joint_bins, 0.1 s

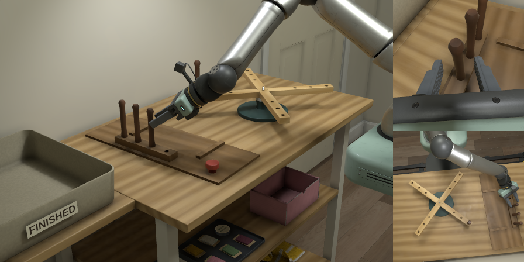R joints -7 52 52 103 52 -42 110, 574 449 112, 71 40 -58, 49 -87 0, 45. Torso joints 496. Base. Camera -408 1398 687, 60 -68 -41, -75 -66 -2

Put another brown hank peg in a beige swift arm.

127 131 127 124 127 129 127 92 128 128 128 128
